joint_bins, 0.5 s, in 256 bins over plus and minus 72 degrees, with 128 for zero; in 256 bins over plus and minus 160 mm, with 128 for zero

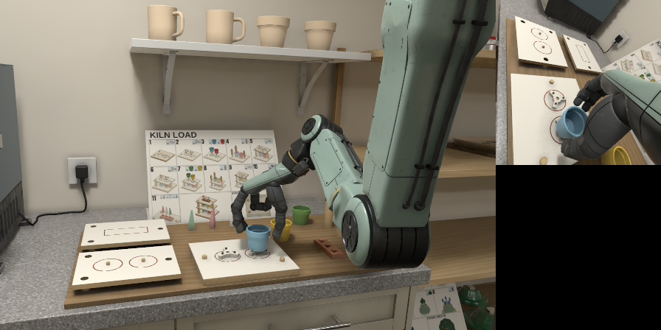R joints 71 5 107 32 -90 -53, 340 -389 91, 2 0 -100, 98 -21 2, 67, tips 19 13 149, 31 99 150, 8 99 150, -14 48 79. Torso joints 825. Base. Camera 176 490 426, 21 -96 -20, -97 -22 4

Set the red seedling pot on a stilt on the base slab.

134 132 134 130 118 130 148 128 128 128 128 128 128 128 128 128 128 128 128 128 128 128 128
